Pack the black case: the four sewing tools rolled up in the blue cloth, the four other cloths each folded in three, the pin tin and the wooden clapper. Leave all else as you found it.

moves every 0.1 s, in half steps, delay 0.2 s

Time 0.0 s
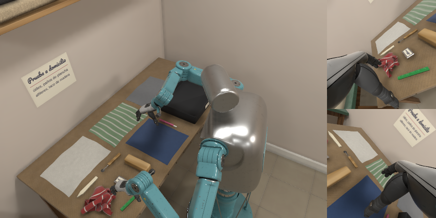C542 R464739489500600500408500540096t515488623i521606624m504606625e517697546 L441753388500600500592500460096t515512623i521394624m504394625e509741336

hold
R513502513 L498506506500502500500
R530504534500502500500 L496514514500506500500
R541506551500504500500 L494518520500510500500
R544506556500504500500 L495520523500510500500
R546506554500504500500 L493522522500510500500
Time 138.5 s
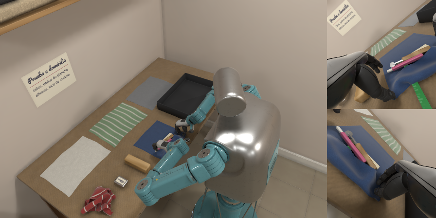C542 R512795514500600500418500557010t515534624i521559625m504559625e579746557 L481784471489597520582521446069t515500625i519405626m504425620e466744387

Lt500505499m501508474
Lm500501490
Rm500501501 Lm500501497
Ri501500500
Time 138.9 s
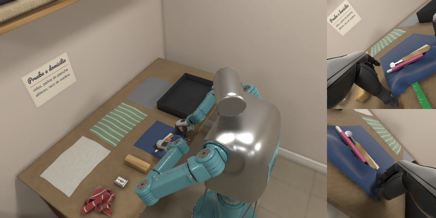C542 R512796514500600500418500557010t515534624i521559625m505559625e579746557 L481784471489597520582521446071t515512623i515394624m506456576e466744387

hold
Rt500500501 Lm500500499
L500500500500504500500t500499500i500501500
Ri500501501m499501501 L504502501498512499500t500495502i500505502m500500498
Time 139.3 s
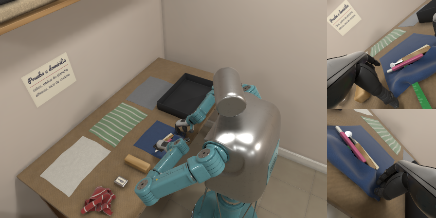C542 R512795514500600500418500557010t515534624i521559625m505559625e579746557 L481784471489597520582521446071t515512623i515394624m506457575e466744387

L507504500498520499500t500497501i500503501m501500500
Rt500499500i499500500 L509504501497526498500t500497501i500502501m500500501
L509504501496530499500i500503501m500500501
Rm500501500 L506504502497524501500i500502500
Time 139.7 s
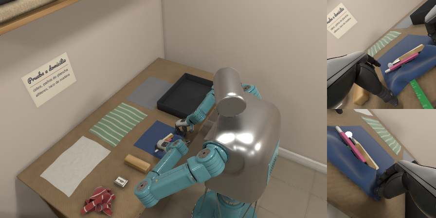C542 R512795514500600500418500557010t515535625i521559626m504559626e579746557 L483784471491598520576520438066t515509624i515398625m507457574e465742384

Rt501499499 L504502501498512499500t500499500
Lt500495501i500504501m500500498
Lt500493502i500504501m500500497
R500500500i501501499 Li500503501m500500497
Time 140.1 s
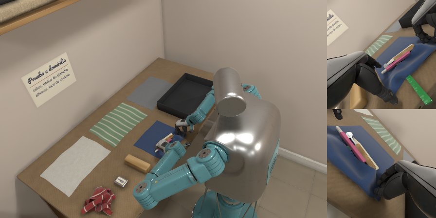C542 R512795514500600500418500557010t515534624i521559626m504559625e579746557 L484785471494598519567518428061t515507625i515404627m506456574e465740381

Lt500496501m500500497
Ri501501500 Lm500500497
Rt500501501i500500501 Lm500500497
Lm500500497
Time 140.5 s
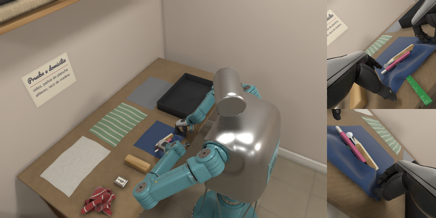C542 R512795514500600500418500557011t516534624i521560625m504560625e579746557 L484785471495598519567518428053t515500626i516408627m506456570e465739381

Rm501501500 Lm500500497
Rt499500500 Lm500500497
Lm500500497
Rm500499500 Lm500500497
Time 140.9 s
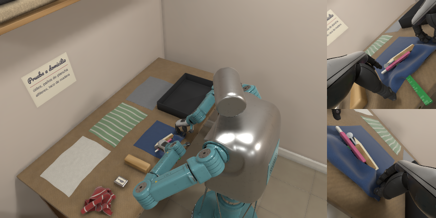C542 R512795514500600500418500557010t516534625i521559626m504560625e579746557 L484785471495598519567518428052t515499626i516408627m506456566e465739381

Lm500499498
hold
Rt500500499
hold
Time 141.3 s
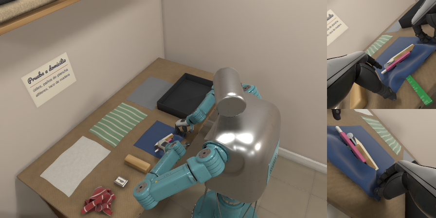C542 R512795514500600500418500557010t515534625i521559626m505559625e579746557 L484785471495598519567518428053t515499626i516408627m506456563e465739381

Ri499500499
hold
Rt500500501m499500500
hold
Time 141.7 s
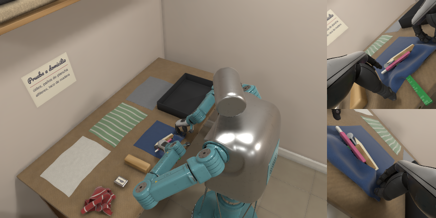C542 R512795514500600500418500557010t515534624i521559625m505559625e579746557 L484785471495598519567518428053t515499626i516408627m506455563e465739381

hold
Ri501500501
hold
hold
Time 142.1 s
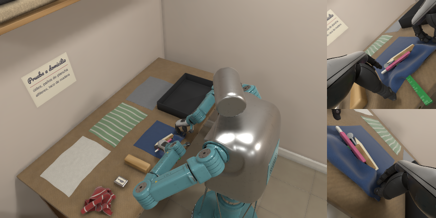C542 R512795514500600500418500557010t515535625i520559625m504559625e579746557 L484785471495598519567518428053t515499626i516408627m506455563e465739381

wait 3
Rt500499499
hold
hold
Rm501500500
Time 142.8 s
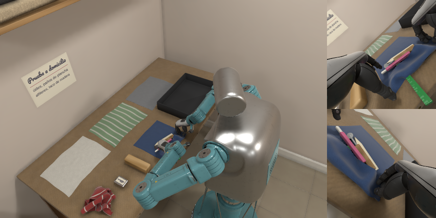C542 R512795514500600500418500557010t515534624i521559626m504559625e579746557 L484785471495598519567518428053t515499626i516408627m506455563e465739381

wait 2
Rt500500501
hold
Ri499500499
L502500501500504500500t500506498i500494498m500501511
L504502501498510499500t500500498i500500498
Ri500500501 L507504500497518501500t500496498i500505496
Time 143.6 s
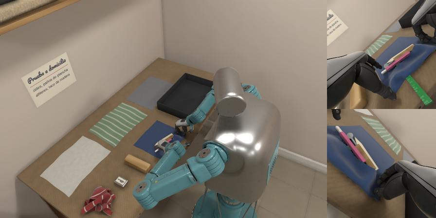C542 R512795514500600500418500557010t515534625i521559625m505559625e579746557 L484785471495598519567518428053t515499626i516407627m506456563e465739381

Ri501500501 L507504500497526501500t500492495i500509493
Rm499501501 L509504501496530499500t500491490i500510486
L512504501497532498500t500488483i500511484
Rm499500500 L513506502496536499500t501490486i501510489
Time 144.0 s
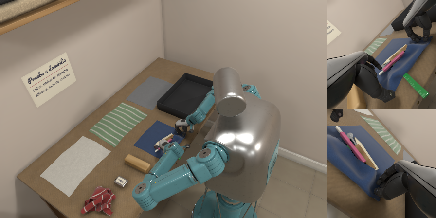C542 R512795514500600500418500557010t515534625i521559626m505559625e579746557 L486786471497598518555516418043t516494622i516415621m506456574e464737379

L513508502496538499500t501489492i501505496
Rt500501500 L513506502496540499500t499498498i500501499
L515506503493542500500t500500499i500501500e488468504
Ri500501500m501501500 L515506503494542501500t500500499e487466513
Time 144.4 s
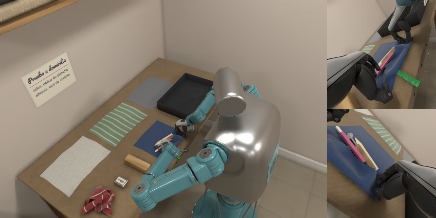C542 R512795514500600500418500557010t515534625i521559626m503559625e579746557 L489787471502599515532513406024t517481607i517426608m506456574e463733376

L517506504494542501500t500498499i500503499m500500499
L518506502494544501500t500496499i501505499m500500497
Rt500500499 L516506501494544501500t500498500i500502500m500500501
L516508501495544504500t500500501m500500501
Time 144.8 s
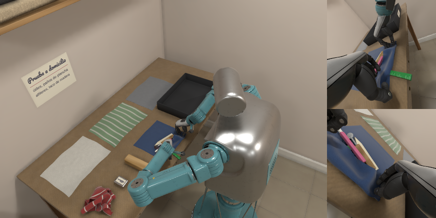C542 R512795514500600500418500557010t515535625i521559625m504560625e579746557 L492788472504599509501509400023t516480606i517428607m506456573e461727378

L518508502495542504500t500502501m500500502
Rt500499500 L518506502495542504500t501500500
L515506503496540502500t501499500
L513506502496538502500t500498500e493466543
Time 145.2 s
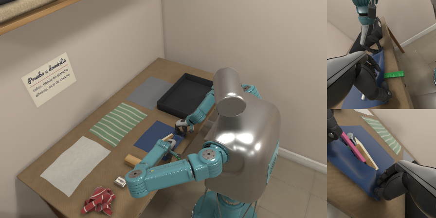C542 R512795514500600500418500557010t515535624i521559625m504560625e579746557 L496790472504600504469505405022t516479607i517429607m506456574e458720384

Rm499500501 L513506502498534503500e495472540
L513504502498532503500
L512504501498528503500
L510504499498524503500
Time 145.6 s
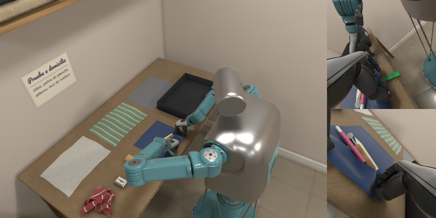C542 R512795514500600500418500557010t515534624i521559625m504559625e579746557 L499791472502600502445502416020t517478607i517429607m506456574e457713392

Rm501500500 L509504501499520502500
L507502500499516502500
hold
hold
